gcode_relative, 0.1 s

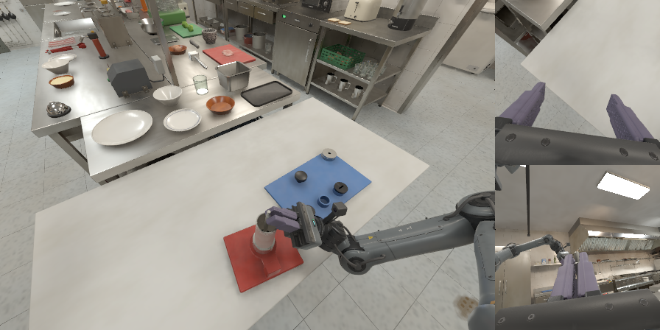R 366 -159 241, 29 72 63, 93 -37 0, 9. L 487 413 318, 44 -32 -84, -77 -62 -16, 94. Base. Camera 230 -33 617, 59 -28 -76, -43 -91 0

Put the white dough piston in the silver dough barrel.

T1 G91 G1 X0.2 Y0.4 Z0.0 A0.0 B0.0 C0.0 S49.0
